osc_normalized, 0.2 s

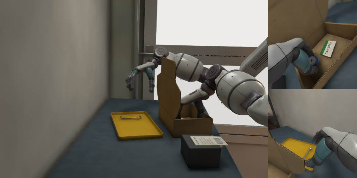R 741 -369 156, 1 53 -85, 95 25 17, 90, tips 21 3 153, 30 113 154, 6 113 154. L 527 -142 49, -1 -1 -100, -98 20 1, 52, tips 21 -21 153, 30 -93 155, 6 -93 155. Base. Camera 780 1004 455, 0 -98 -22, -100 0 2

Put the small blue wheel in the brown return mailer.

[0.000, 0.000, 0.000, 0.000, 0.000, 0.000, -0.51, 0.000, 0.000, 0.000, 0.000, 0.000, 0.000, 0.000, 0.000, 0.000, 0.000, -0.001, -0.101, 0.000, 0.000, 0.000, 0.38, 0.000, 0.012, 0.003, 0.000, 0.000, 0.000, 0.000, 0.000, 0.000, 0.000, 0.000, 0.000]
